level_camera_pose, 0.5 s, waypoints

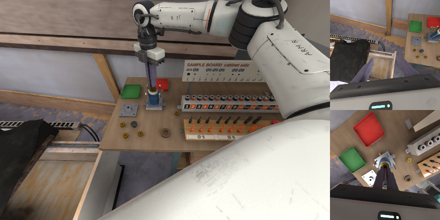R -62 331 450, 0 100 -1, 75 0 -66, 11. L -447 164 125, -14 87 48, 96 -1 29, 85. Base. Head -26 50. Camera 489, 0 77 64, 100 0 0
R484583363500600499575500434011 L388541281486587548596499529085 B500500500 E500500

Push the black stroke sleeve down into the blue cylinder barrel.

R484589362500600500575500434000
